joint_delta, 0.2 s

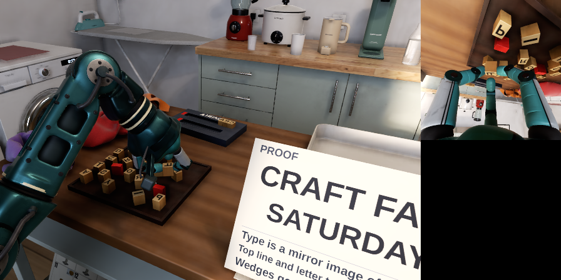R joints 2 -4 135 -30 -100 -91, 435 -42 72, 54 16 -83, 0 98 18, 19, tips 0 -20 152, 17 10 152, -11 7 150. Torso joints 689. Base. Camera 1 -355 406, 79 39 -47, 45 -89 2

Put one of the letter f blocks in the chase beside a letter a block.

R508574473527490430485t500505498i493496497m499500500 B500500500
